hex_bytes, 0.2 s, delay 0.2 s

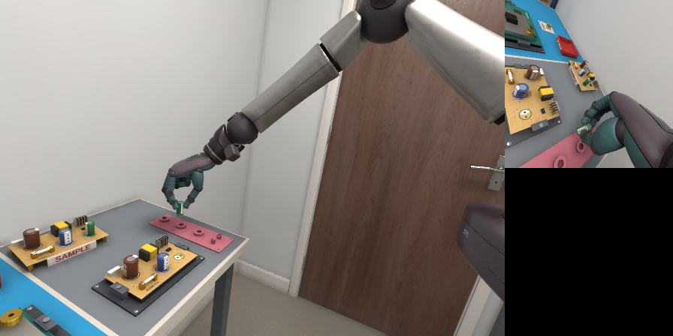R -143 263 571, -10 99 4, -98 -9 -18, 8, tips 15 37 123, 23 59 125, 6 61 125, -10 41 57, -21 41 52. Camera 358, 3 26 97, 99 -12 0

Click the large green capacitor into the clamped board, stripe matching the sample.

8A77BA7F783B7C2B15FFF8008008008008008008008008008008008007FB80C7F6
